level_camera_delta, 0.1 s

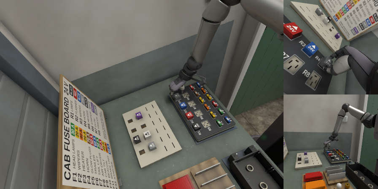R 57 679 518, 0 100 0, -96 0 -30, 12, tips 13 22 104, 12 56 105, 6 37 54, -9 36 49. Base. Camera 737, -15 77 63, 98 19 0

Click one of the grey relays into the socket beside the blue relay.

R501513501500500500488t504532486i506469486m500500499r500501499 B500500500
